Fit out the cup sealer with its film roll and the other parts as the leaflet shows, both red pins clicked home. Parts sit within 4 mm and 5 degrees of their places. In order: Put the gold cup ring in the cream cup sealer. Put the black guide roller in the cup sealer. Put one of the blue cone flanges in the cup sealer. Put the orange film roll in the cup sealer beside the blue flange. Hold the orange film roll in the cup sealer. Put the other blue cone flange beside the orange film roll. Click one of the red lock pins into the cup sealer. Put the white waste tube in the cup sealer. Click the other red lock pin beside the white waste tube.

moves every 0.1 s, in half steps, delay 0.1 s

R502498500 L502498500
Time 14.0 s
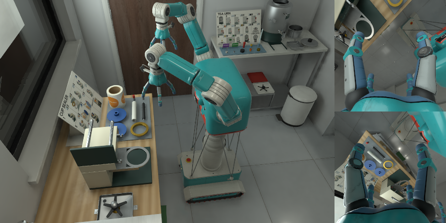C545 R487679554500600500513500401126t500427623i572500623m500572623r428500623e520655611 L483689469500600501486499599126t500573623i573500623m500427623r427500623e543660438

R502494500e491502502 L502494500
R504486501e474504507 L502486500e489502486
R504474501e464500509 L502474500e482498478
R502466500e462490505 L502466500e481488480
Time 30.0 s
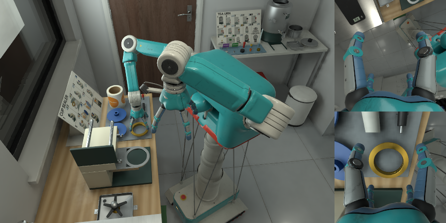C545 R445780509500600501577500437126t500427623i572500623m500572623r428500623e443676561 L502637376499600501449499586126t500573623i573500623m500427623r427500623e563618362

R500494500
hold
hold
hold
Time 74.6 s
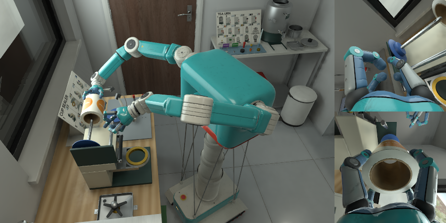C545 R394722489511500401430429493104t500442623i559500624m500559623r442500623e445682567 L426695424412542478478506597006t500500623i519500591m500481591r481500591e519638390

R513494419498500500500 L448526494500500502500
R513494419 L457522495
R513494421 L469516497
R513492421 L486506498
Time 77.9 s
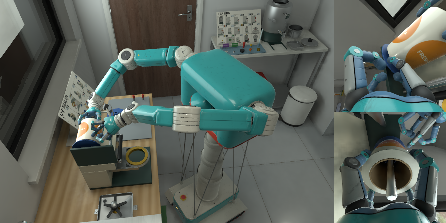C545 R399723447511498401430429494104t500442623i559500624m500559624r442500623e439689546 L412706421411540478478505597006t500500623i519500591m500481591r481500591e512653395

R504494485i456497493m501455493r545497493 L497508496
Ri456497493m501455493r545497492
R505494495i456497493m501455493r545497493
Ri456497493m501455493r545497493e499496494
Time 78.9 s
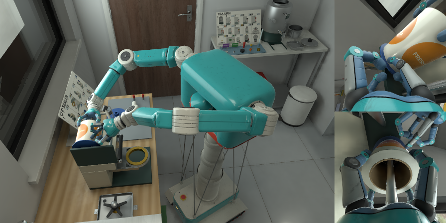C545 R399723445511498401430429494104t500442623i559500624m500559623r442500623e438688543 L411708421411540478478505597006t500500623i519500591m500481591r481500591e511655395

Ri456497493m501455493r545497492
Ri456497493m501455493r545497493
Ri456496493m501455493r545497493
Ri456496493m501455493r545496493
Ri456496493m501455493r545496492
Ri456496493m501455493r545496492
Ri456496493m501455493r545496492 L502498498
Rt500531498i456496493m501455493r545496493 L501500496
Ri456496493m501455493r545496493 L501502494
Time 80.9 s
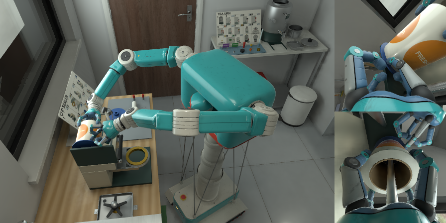C545 R399723445510498401429429494104t500442623i558500624m500559623r442500623e438688543 L411709419411539478478505597004t500498622i519500591m500481591r481500591e511657394

Ri456496493r545496492 Lt500505503
R502496500498500500500i456496493r545496492 Lt500505503
Ri456496493r545496492
Ri456496493r545496492 Lt500506503
Ri456495493r545496492
R500498498500500500500t500524500i464497497m500463497r537497497
Rt500509501i486498501m500486501r514499501 L497506496t500506504
Rt500499500i501500500m500501500r499500500 L497506494
Rt500498500i502500500m500502500r498500500 L497508494
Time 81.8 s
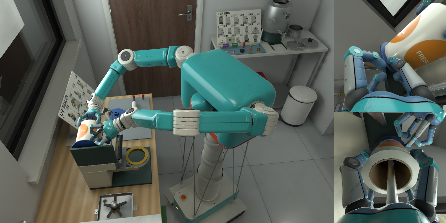C545 R399723445510499401429429494104t500442623i559500624m500559623r441500624e438688543 L411709419411539478478505597005t500499622i519500591m500481591r481500591e511657394

Rt500497500i503500500m500503500r498500500
Rt500497500i504500500m500504500r497500500 Lt500506503
R500500500t500491500i509500500m500509500r491500500 L495510495
Rt500491500m500507500r490500500
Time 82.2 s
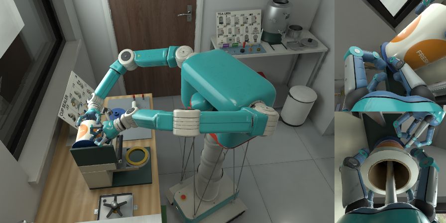C545 R399722445510498401430429494112t500438623i562500624m500563623r437500623e438688543 L411709419411539478478505597006t500500624i519500591m500481591r481500591e511657393

Rt500494500r495500500
Rt500499500
Rr502500500
hold
hold
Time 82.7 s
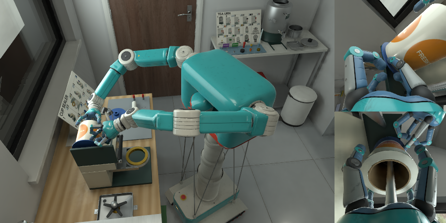C545 R399723445510498401430429494126t500430623i570500623m500570623r430500623e438688543 L411709419410539478478505598006t500500624i519500591m500481591r481500591e511657393

Lt500505502
hold
R496502499
R493502497498498500500
R495502497
R498500498500500500500
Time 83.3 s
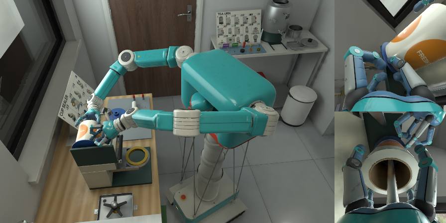C545 R399723445511498401430429494126t500430623i570500623m500570623r430500623e438689542 L411709419410539478478505598006t500500623i519500591m500481591r481500591e511657393

hold
hold
R495498533t500507500i494500500m500494500r507500500
R491498570t500512500i489500500m500488500r512500500
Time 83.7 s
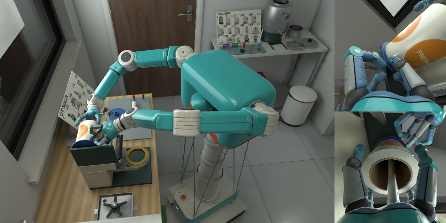C545 R399723446511498401430429494126t500430623i570500623m500570623r431500623e438689542 L411709419410539478478505598006t500501623i519500591m500481591r481500591e511657393

R489500593502500500500t500511500i489500500r512500500 L495512495
R488500599504500501500t500508500i490500500m500490500r511500500
R491504605515500504500t500505500i490500500m500489500r512500500 L497510494t500504503
R494510612525498504500t500505500i489500500m500489500r512500500
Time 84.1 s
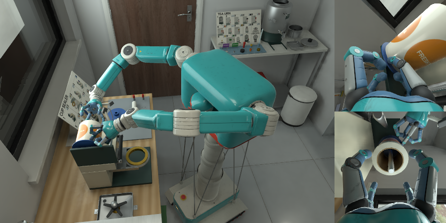C545 R397723466510501401430429492100t500443624i557500624m500556624r445500623e441686554 L411709419410539478478505598006t500500623i519500591m500481591r481500591e511657393

R497510620534496507500t500505500i490500500m500489500r511500500 L495512495
R499516618538496508500t500507500i489500500m500489500r512500500
R500526613546496509500t500508500i489500500m500489500r512500500e525444543
R504538609554496509500t500508500i488500500m500488500r512500500e521444531
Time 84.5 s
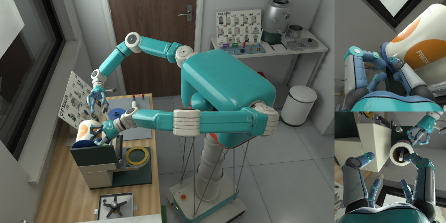C545 R397727492511527404434430472080t500450624i544500624m500543624r459500623e446676568 L411709419410539478478505598006t500500623i519500591m500481591r481500591e511657393

R506548598561494512500t500508500i488500500m500488500r505500500
R506558586565494514500t500510500i494500500m500494500r506500500
R508564574565494514500t500512500i494500500m500495500r504500500
R508568563565494512500t500504499i496500499m500497499r503500499 Lt500505502
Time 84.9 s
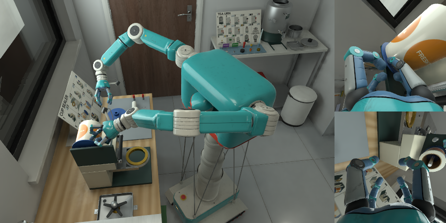C545 R399740513510567427441445441058t500461624i533500624m500532624r467500623e450665573 L411709419410539478478505598006t500500623i519500591m500481591r481500591e511657393

R508570560567494513500t500507498i485500496m500486496r514500496e498482490
R507570558567494513500t500504500i499500500m500499500r501500500e494496489
R508574560567494513500t500507499i492500498m500492498r508500498e489500480
R507578558563496514500t500514496i485500494m500485494r515500494e481510471
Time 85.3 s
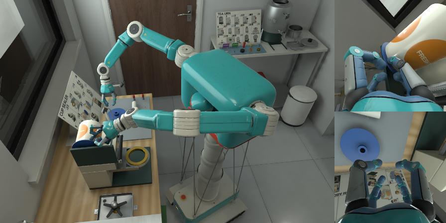C545 R402756528505594467447475419043t500469623i525500622m500525622r475500622e450661572 L411709419410539478478505598006t500500623i519500591m500481591r481500591e511657393

R504582548549496512500t500501500i504500501m500504501r496500501e476526467
R502584536532498507500e476536465 Lt500504502
R498570525517498503500
R498550512t500497501
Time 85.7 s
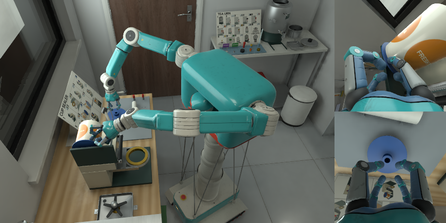C545 R403774538499600498450498414040t500472622i526500623m500526623r474500622e446666565 L411709419410539478478505598006t500500623i519500591m500481591r481500591e511657393

R499526504
hold
R498500498
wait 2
R498516500500502498500
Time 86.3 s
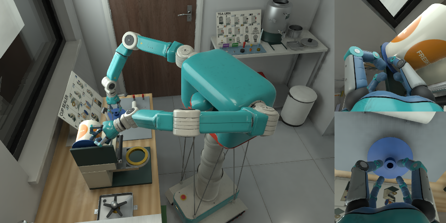C545 R403779539499600499450499413045t500471623i529500623m500529623r471500623e444671563 L411709419410539478478505598006t500500623i519500591m500481591r481500591e511657393

R500532500 Lt500503503
R500538500
R498532498
R498518500
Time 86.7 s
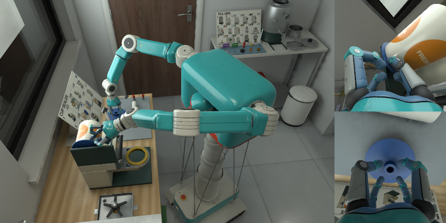C545 R403785539500600499449499414045t500471623i529500623m500529623r471500623e443675561 L411709419410539478478505598005t500499623i519500591m500481591r481500591e511657393

Lt500505502
hold
hold
Rt500504500i495500500m500495500r505500500
hold
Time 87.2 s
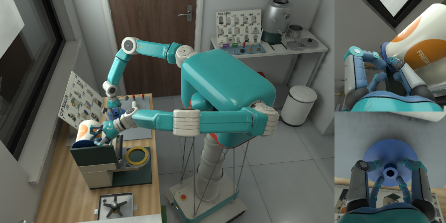C545 R403787539500600499449499414045t500471623i529500623m500529623r471500623e442677561 L411709419410539478478505598005t500499623i519500591m500481591r481500591e511657393

Rt500505500i494500500m500495500 Lt500505503
Rt500504500i494500500m500495500r505500500
Rt500504500i494500500m500495500r505500500 Lt500506503
Rt500504500i494500500m500495500r505500500
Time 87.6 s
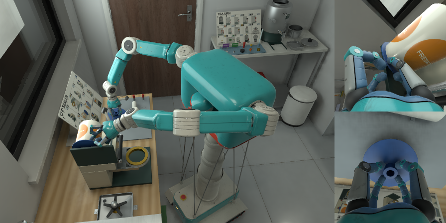C545 R403787539500600499449499414034t500477623i522500623m500523623r477500623e442677561 L411709419410539478478505598005t500499623i519500591m500481591r481500591e511657393

Rt500504500i499500500m500495500r505500500
Rt500505500m500499500r501500500
Rt500504498i490500496m500492496r507500497
Rt500512494i478500489m500480490r519500491
Rt500515491i474500485m500475486r523500487
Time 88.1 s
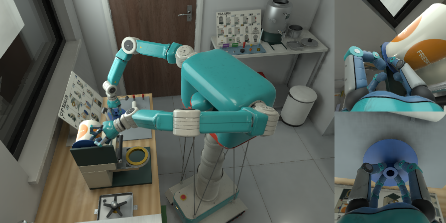C545 R403787539500600499449499414028t500480623i521500624m500521623r480500623e443677561 L411709419410539478478505597006t500500623i519500591m500481591r481500591e511657393

Ri476500487
R497478496t500514493m500477488
R499438494 Lt500506503
R498404488494500499500
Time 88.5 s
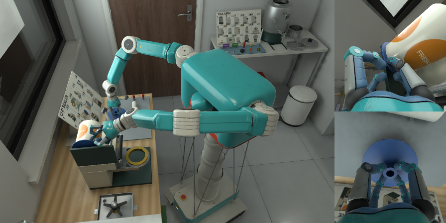C545 R403784539500600499449499414026t500481622i519500623m500520623r481500623e443676561 L410709419410539478478505597005t500499623i519500591m500481591r481500591e511657393

R497388480485502496500t500515492i475500486m500476486r523500487
R493386467470504493500t500517491i472500484m500473484r526500485 Lt500506503
R490394451456504489500t500519489i470500481m500471481r528500482
R488408441443504487500t500520489i469500480m500470481r530500481
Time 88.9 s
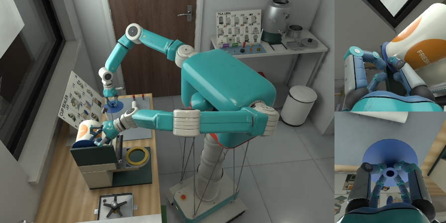C545 R402760533502599483448487416025t500481622i519500623m500519623r481500623e449664570 L411709419410539478478505597006t500500623i519500591m500481591r481500591e511657393

R485426435437504486500
R485440434435504484500r529500481
R485446432435506484500
R485448432435506486500
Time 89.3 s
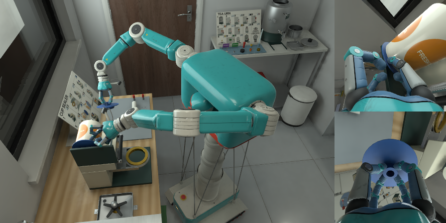C545 R400745518510580441443456431025t500481622i519500623m500519623r481500622e452666576 L411709419410539478478505597006t500500623i519500591m500481591r481500591e511657393

R487446431433506487500
R487448431433506487500
R486450427433506487500
R487454421437506488500
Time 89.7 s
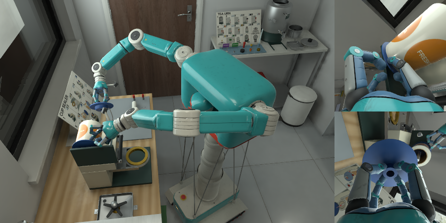C545 R397732503512541410436434461025t500481622i519500623m500519623r481500622e450675575 L411709419410539478478505597006t500500623i519500591m500481591r481500591e511657393

R490458416447506488500
R494468414460504490500
R496480415473502494500
R498490425485502496500e484522462
